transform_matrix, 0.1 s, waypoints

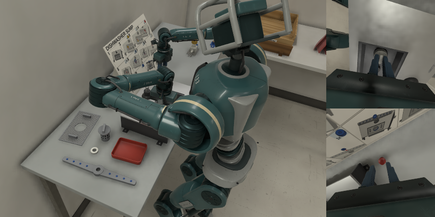R 475 -291 68, 0 0 -100, -8 -100 0, 32. L 294 -17 70, 0 -1 -100, 98 17 0, 12. Base. Camera -138 725 913, 36 -62 -69, -84 -55 6
right matrix: 0.997 -0.082 -0.004 0.475 -0.082 -0.997 0.003 -0.291 -0.004 -0.002 -1.000 0.068; gripper: 0.032
left matrix: -0.174 0.985 0.003 0.294 0.985 0.174 -0.008 -0.017 -0.009 0.002 -1.000 0.070; gripper: 0.012
base: 0.000 0.000 0.000

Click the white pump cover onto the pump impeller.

right matrix: 0.997 -0.075 -0.003 0.475 -0.075 -0.997 0.009 -0.291 -0.004 -0.009 -1.000 0.068
left matrix: -0.174 0.985 0.000 0.293 0.985 0.174 -0.001 -0.016 -0.001 0.000 -1.000 0.072; gripper: 0.018
